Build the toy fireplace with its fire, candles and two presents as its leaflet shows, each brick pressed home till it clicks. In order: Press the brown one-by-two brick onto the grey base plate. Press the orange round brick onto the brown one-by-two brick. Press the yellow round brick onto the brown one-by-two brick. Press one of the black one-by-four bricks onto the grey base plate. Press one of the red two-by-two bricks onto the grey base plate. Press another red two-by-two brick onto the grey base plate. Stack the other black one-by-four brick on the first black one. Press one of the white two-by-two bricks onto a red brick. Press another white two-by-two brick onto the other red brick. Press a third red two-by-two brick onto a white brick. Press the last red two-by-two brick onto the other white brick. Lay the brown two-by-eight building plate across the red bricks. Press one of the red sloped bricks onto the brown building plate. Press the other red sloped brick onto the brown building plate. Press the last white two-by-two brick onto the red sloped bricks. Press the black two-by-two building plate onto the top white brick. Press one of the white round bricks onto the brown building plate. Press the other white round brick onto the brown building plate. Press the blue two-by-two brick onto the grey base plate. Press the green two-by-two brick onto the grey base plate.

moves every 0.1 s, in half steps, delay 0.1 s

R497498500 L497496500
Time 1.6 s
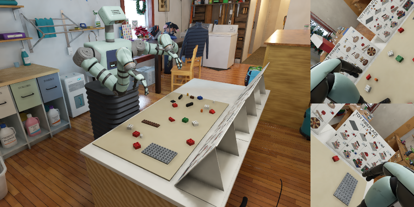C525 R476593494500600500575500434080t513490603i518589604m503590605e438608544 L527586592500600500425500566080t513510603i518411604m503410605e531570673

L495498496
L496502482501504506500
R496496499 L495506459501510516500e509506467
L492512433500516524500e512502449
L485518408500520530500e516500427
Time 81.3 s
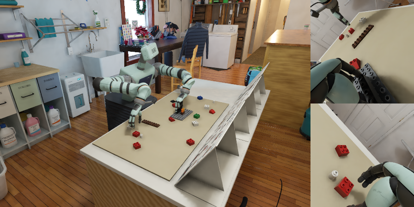C525 R467648499500600500443500418046t513510604i520569605m505568606e408598542 L535654562500600500558500581038t513494604i514425607m505462553e549616653

R498532472 L500506503
R498534476t500503500i500497500m500497500 L502506501500500500500
R497530488t500506500i500495500m500495500 L499502504
R497524498i500495500m500494500 L497498508
R499512502t500505500i500495500m500494500 L494500505
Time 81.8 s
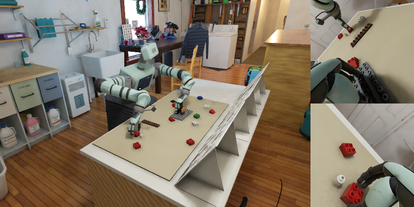C525 R466658494500600500443500418037t513514604i520565606m505564606e410599541 L535656562500600501558499581038t513494604i514425607m505462553e549617653

Rt500504500i500495500m500494500 L494500501
Rt500504500i500494500m500494500 L498500499
Rt500504500i500494500m500494500 L501500498
Rt500499500i500494500m500500499 L502500501
Rt500506499i500497499m500496498 L501502506
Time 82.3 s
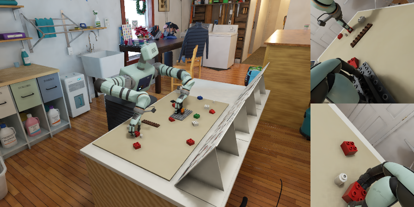C525 R466658494500600500443500418029t513516605i520558606m505558606e411599541 L535656562500600501558499581038t513494604i514425607m505462553e548617652

Rt502520494i499492497m499491496 L500512507
Rt503532489i498487496m499486495 L501522506
Rt504534487i498485495m499484494 L499518504
Ri498483494 Lt502466493i502532496
Rm500483493
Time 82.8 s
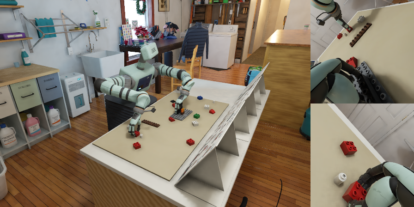C525 R466658494500600500443500418025t513519604i520557605m505557605e411599540 L535657562500600500558500581038t512493604i513424607m505462553e549618652

Rt503532487
hold
L500514503
R503496500
hold
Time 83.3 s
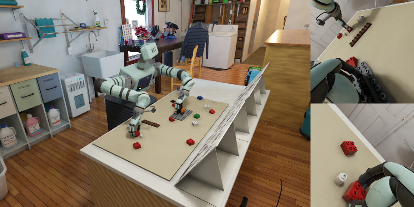C525 R466658494500600500443500418025t513519604i521557605m507557605e411600540 L535657562500600500558500581037t512493604i513424607m505462553e549618652

hold
hold
R504474505 L500506503t501483498i501516500
R513456512500494500500 L500498503t501500500i500501500
R537462534500474500500 L500498503t500501500i500499500
R561474559500454500500 Lt500501500i500499500
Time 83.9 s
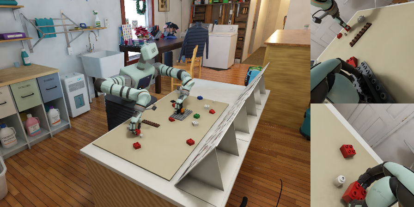C525 R469653496500600500447500415025t513519604i521557605m507557605e411599541 L535657562500600501558499581040t513495604i513422606m505462553e549618652

R572482572500446500500e518488499 L499496504t499501500i500499500
R575484574500444500500 L498490506t500502500i500498500
R578484574500444500500 L498470506t500508500i500493499m500501504
R578488574502444501500 L500452510t500508500i500493498m500500505
R578488574502442501500 L507460545500498500500t500505500m500500505
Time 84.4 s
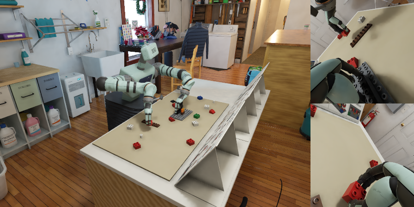C525 R490649514499600499496499400025t513519604i521557605m507557605e416596540 L535653563500600501558500581048t513501604i513416605m505463555e549615653

R578486574502442501500 L516474583500494500500t500504500i500496499m500500505e565484577
R578486576500442500500 L522486605500494500500m500501504e570488598
R576486575500442500500 L522492610500494503500i500500501m500501503e560496601
R576488572502442501500 L522496610502494501500i500503501m500500502
R576488572503444500500 L522496610502494501500i500503501
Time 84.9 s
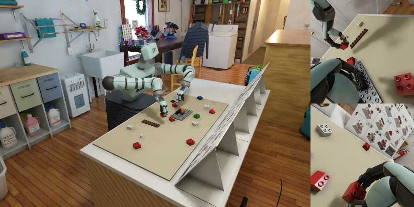C525 R511646534498600498549500413025t513519604i521557605m507557605e428595538 L541648586500600499554500584056t512506604i513412604m505464561e567611679

R573490570501446498500t504533487i497484495e557498499 L521494611502492501500i500502501
R567496564501450498500e553498502 L522496610502492501500
R548516547501466498500e547512500 L522494610503494502500
R527536527500484500500e537520497 L522496610503494502500
R513540512501494498500 L521496604502494501500
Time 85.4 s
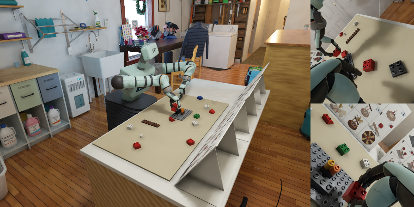C525 R528647549498600498580501440025t513519604i520557605m506557605e440596538 L547647616500600499547501588055t512506604i513415605m505463562e572610710

R501534506501498498500 L518494597502496501500
R496520502 L513496574502496501500
L508496550
L506498526
hold
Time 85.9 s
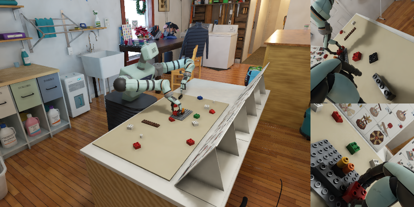C525 R529654550498600499581501441025t513519604i520557605m506557605e441598537 L551646636500600499544501590055t513507604i513415605m505463562e569608729

hold
hold
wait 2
L497498500
R496498502
hold
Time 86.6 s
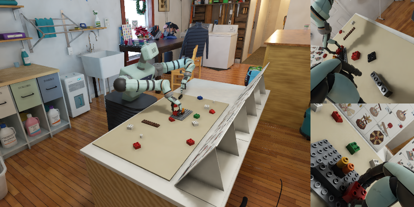C525 R529654550498600499581501441025t513519604i520557605m506557605e441598537 L551647636500600500544500590055t513507604i513415605m505463562e569608729

L497496500
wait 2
R500500503498498499500
R503502507
R501502506500498500500
R500502503
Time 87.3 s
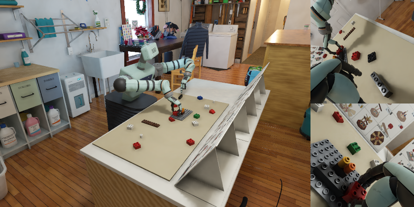C525 R529654551499600498582500442025t513519604i520557605m506557605e441599537 L551646636500600500544500590055t513507604i513415605m505463562e569608729

R500502500
R498504499
R497506500
R499508502
R499514502
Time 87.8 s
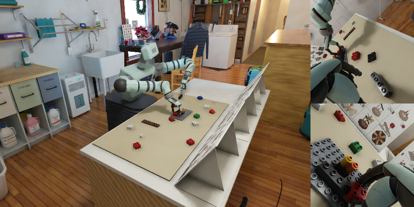C525 R530656550499600498582500442025t513519604i520557605m506557605e442599537 L551646636500600499544500590055t513507604i513415605m505463562e569608729

R499520502
R499518502
hold
hold
R497504500t501517495i499492498m499491497
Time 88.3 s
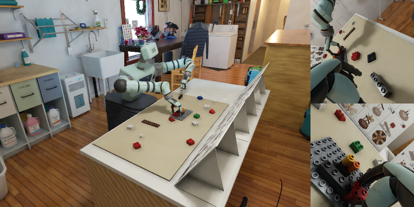C525 R530657550499600498582499442025t513519604i520557605m506557605e442600537 L551646636500600499544500590055t513507604i513415605m505463562e569608728

R497496500t501500500i500500501m500499500
R498496503t500499500i500501500m500501500
Rt500499500i500502500m500502500
R496496502t500499500i500502500m500502500
R497492500t500498500i500503500m500502500
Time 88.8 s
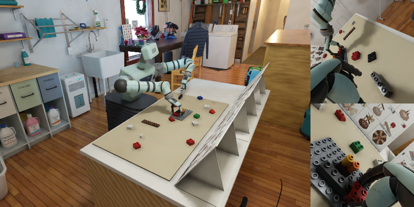C525 R530657551499600498582500442031t513516604i520560606m506559605e442600537 L551646636500600500544500590055t513507604i513415605m505463562e569608729

R499472502t500494500i500507500m500507500
R494454495t500496500
R472458467500506500500t500498500i500504500m499504500
R449472438500510500500i500501500
R435486423501512498500
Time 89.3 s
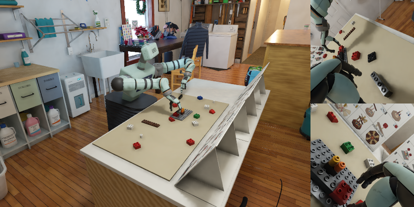C525 R522648541499600498579500439041t513512604i520566606m505566605e433597537 L551646636500600499544501590055t513507604i513415605m505463562e569608729

R431494418501514498500t500498500i500502500m500503500
R432496416500514500500i500503500
R434494417499514502500
R433494419500514500500
R431496418500514500500
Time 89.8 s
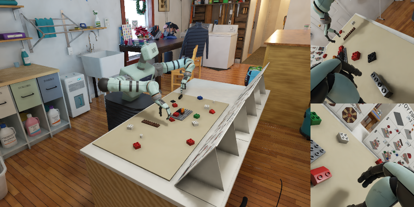C525 R505648520500600499571500430046t513510604i520569606m505568605e413598540 L551646636500600499544500590055t513507604i513415605m505463562e569608729

R431494418500514500500
R433494419500514500500
R433496419500514500500
R433494419500514500500
R436494421500514500500
